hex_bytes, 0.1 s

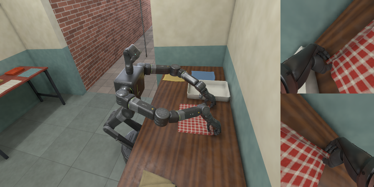R 416 962 763, -12 99 -5, 96 10 -25, 25, tips 15 27 124, 21 67 125, 4 67 125, -13 67 122, -28 69 109. L 491 963 1041, -3 99 11, -92 -7 38, 23, tips 15 -28 124, 21 -66 125, 4 -66 125, -12 -67 122, -27 -69 109. Base. Camera 986, -8 58 81, 99 13 0

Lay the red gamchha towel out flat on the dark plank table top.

8038097DF7B27F980BA2E7FF7CE8008018297FF80083180180083180080082C8008017FE7D98377FD7F9A6F7FF8347FF8007C17FE8007CB7FD8007C58008067C7800800800800
